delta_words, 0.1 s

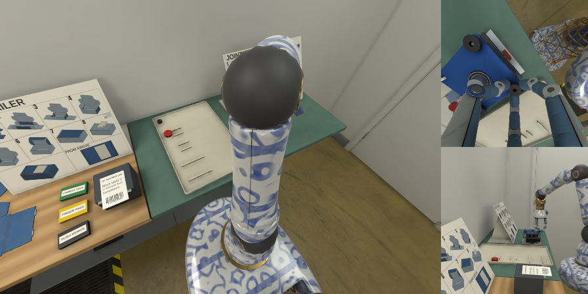R 173 507 459, 0 100 0, -65 0 -76, 18, tips 0 -17 146, 15 9 146, -15 8 146. Base. Camera 612, 0 80 60, 100 0 0

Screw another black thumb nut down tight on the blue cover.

R down 1 cw 13 close 15t500508496i490494495m510493495 B500500500
